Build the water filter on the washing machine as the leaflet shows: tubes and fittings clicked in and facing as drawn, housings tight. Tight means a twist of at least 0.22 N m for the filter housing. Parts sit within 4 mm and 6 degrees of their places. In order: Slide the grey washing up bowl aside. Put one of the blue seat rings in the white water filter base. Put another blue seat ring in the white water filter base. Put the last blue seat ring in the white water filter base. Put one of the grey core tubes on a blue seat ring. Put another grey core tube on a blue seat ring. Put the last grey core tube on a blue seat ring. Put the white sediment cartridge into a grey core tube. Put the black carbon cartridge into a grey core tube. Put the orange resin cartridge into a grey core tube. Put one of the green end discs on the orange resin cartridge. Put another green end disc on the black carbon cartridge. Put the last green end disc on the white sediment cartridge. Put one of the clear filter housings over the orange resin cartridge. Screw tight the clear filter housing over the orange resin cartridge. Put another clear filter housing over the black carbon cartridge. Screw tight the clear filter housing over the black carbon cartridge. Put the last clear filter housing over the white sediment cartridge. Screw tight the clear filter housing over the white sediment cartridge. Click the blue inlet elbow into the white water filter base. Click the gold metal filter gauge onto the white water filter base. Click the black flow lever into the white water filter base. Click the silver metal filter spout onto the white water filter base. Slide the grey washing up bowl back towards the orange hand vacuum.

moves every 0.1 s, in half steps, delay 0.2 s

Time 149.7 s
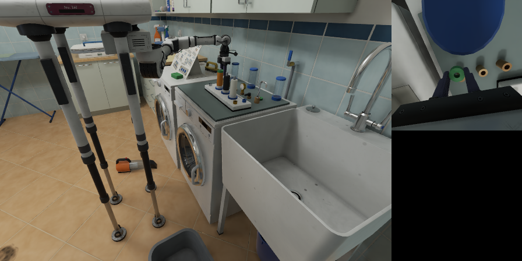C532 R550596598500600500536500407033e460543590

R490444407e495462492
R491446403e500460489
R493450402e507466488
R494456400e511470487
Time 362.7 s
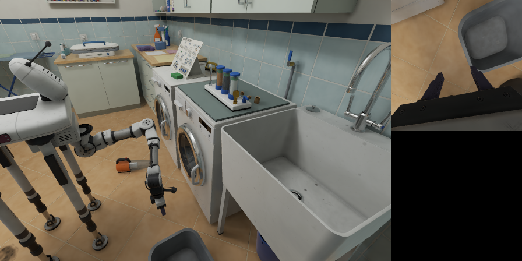C532 R454740413508600503538500407064e427655492

R521592470499488497500e509556455
R516588479499490497500e504550463
R512574486
R508562490500498500500
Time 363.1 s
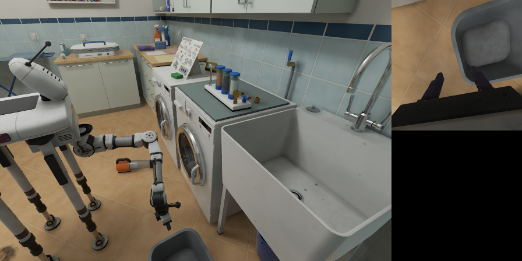C532 R458760405508600505547500412064e430668481

R505546496500498500500
R501534498
R500518500
hold
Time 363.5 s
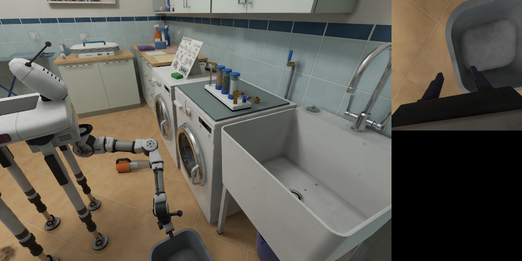C532 R460773403508600505549500413064e429676478

hold
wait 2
R501510503
R501524503e498508495
R500536504e497512496
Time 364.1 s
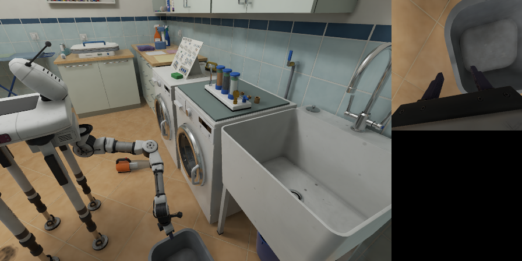C532 R460774403509600505549500413064e429676478

R500542504e496522495
R500548504e495528493
R500550504e494530490
R501548503e493526492
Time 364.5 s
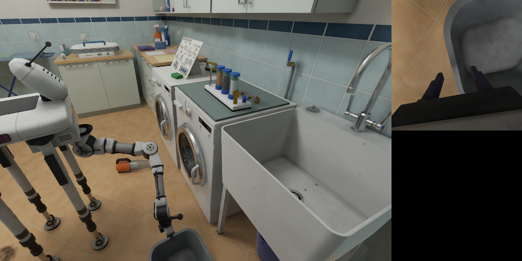C532 R460782404508600505549500413064e429681476

R499544502
R500536500
R500530500
R500522500
